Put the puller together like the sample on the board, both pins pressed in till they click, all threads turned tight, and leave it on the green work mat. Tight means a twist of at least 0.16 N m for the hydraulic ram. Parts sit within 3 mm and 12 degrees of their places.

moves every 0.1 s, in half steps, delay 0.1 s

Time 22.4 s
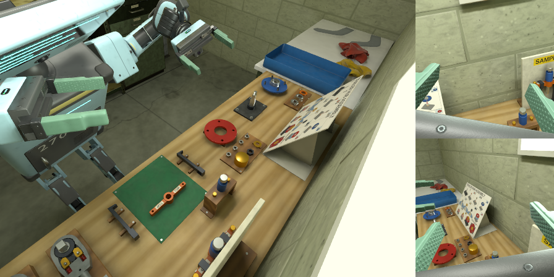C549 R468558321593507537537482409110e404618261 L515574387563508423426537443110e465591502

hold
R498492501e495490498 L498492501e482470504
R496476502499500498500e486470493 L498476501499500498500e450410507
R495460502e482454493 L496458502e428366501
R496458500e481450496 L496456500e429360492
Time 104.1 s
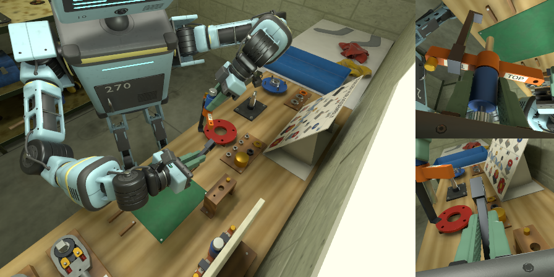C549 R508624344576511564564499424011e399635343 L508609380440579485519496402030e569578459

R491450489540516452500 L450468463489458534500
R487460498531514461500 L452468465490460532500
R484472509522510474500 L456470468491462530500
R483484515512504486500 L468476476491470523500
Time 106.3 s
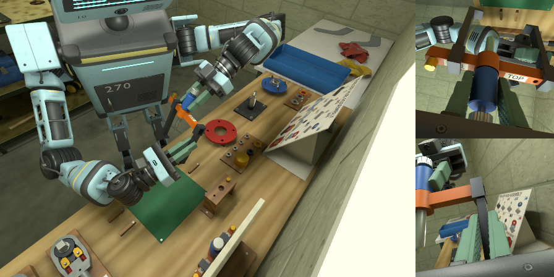C549 R502616350579469553555499417011e393655354 L495601369431555453556500417030e570580462

R494500508 L504496493
R493498510 L504494493
R493498510 L504494493
R493500510 L504494493
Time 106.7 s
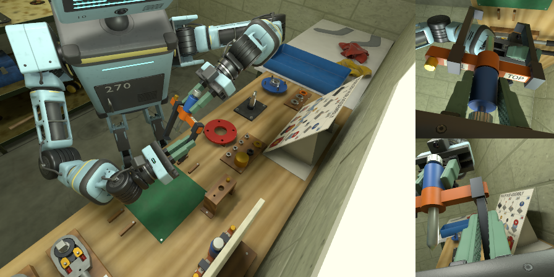C549 R501616351579469553555499417011e392656355 L496601367431555453556500417030e570580461

R494500508 L504496493
R494500508 L504496493
R496498509 L503494495
L502494497
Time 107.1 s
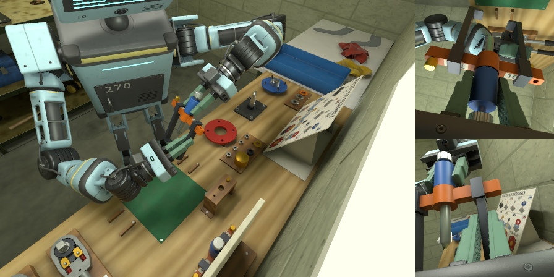C549 R500616353579469553555499417011e390657355 L498602365431555453556500417030e570580460

L500494500
R499500502
hold
R500500500500500500513
hold
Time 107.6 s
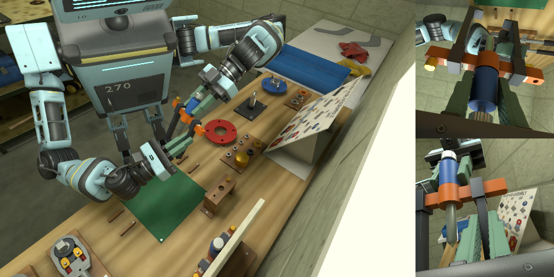C549 R500616353579469553555499417011e390657355 L498601365431555453556500417030e570580460

hold
hold
hold
R494502498
R487504494
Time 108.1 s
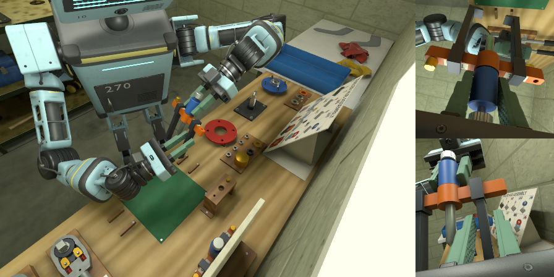C549 R500616353579469553556499417024e390657355 L498601365431555453556500417030e570580460

R475510483499502502500
R465516476497502505500 L502496504497502501500
R469524471492506516500 L504500512498510499500
R482528473488510528500 L509506523501520496500
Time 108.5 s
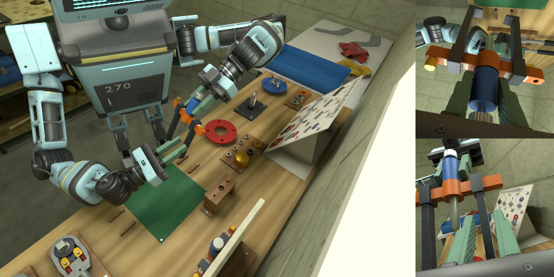C549 R494620348582475552553500415024e383656353 L498602366430556456553500415030e570580460

R497530479482514541500 L517516536502532489500
R508532481478518550500 L523524545503542485500e500506493
R511532481476522554500 L524526550504546483500e498500489
R510532478476522554500 L524526553502548482500
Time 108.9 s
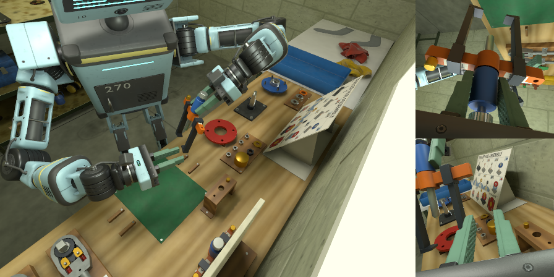C549 R494627343590513541541503409024e374641342 L503608375428566479526498403030e570582458

R516532480478520550500 L526528554502550482500
R528534480481518545504 L530528552502550482500
R549536485485514536500 L531528550499550480500
R569538491489510527500 L532528549496550481500
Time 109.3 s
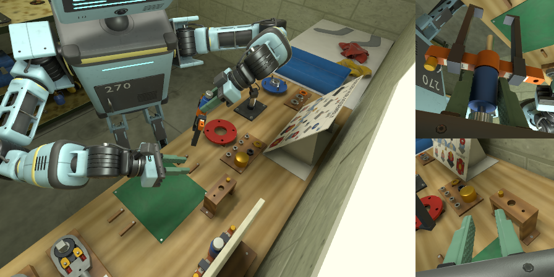C549 R501635339584548526529501404028e380623335 L509615386436576506488498401030e570583455

R580540496493506517500 L532530549494550481500
R582540500495504511500 L533530547494550481500
R575538507497502508500 L533526544494548481500e499494502
R564536509498502503500 L531522540494544484500
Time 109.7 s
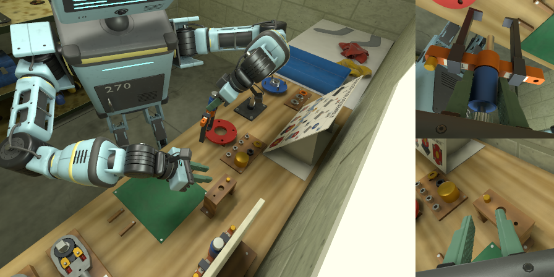C549 R518644339579557521526500403028e399621338 L516622396453586523452497412030e570583455

R543526508 L523516530495534487500
R524520507 L515510520497522491500
R509508504 L506500509
R502502504
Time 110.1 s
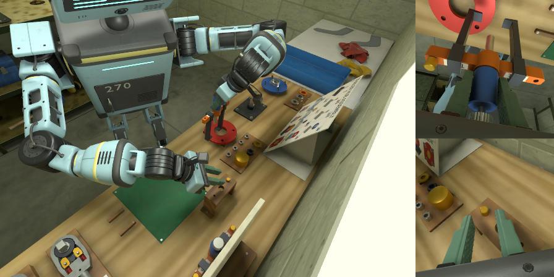C549 R525648340579558520525500403028e405622340 L520626401465589528437499423030e570584456

L500494500502500501500
hold
L500494500501500498500
R500500500
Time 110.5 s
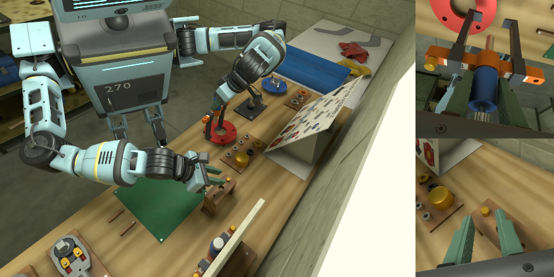C549 R525648341579557520525500403028e405622340 L520626401465589528437500423030e570584456

R504502501
R508506503
R517510504
R523516506
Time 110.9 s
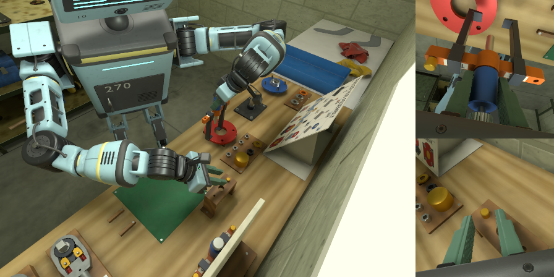C549 R527650341579557520525500403028e408623341 L520626401465589528437500423030e570583456

R525518510502498501500
R523516509
R518512505
R512508503
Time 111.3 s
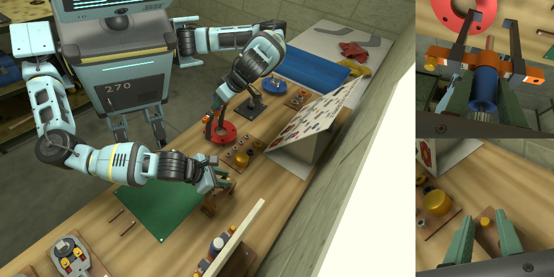C549 R533653342579558521526500403028e413624345 L520626401465589528437500423030e570583456

hold
hold
R499500502500500500472
hold
